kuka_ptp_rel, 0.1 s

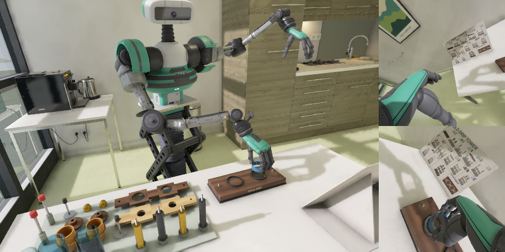R joints 39 4 -53 79 4 -69 43, 534 61 824, 2 0 -100, 98 19 2, 47, tips 16 14 124, 21 76 125, 4 77 125, -12 71 122, -27 73 109. L joints 88 97 -56 103 93 -81 6, 411 489 1205, 0 0 -100, -100 1 0, 96, tips 15 12 123, 21 -106 124, 4 -106 125, -13 -107 122, -28 -104 102. Torso joints 307. Base. Camera 952 -597 1309, -74 55 -38, 62 79 -5

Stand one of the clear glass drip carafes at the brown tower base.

R: GRIP(49.1)
R: SET_thumb({thumb_x -0.6, thumb_y -18.5, thumb_z 2.9})
R: SET_index({index_x 0.6, index_y 11.1, index_z 0.9})
R: SET_middle({middle_x 0.0, middle_y 7.9, middle_z 1.2})
R: SET_ring({ring_x 0.0, ring_y 1.6, ring_z 0.0})
R: SET_little({little_x -0.1, little_y 1.6, little_z 0.0})
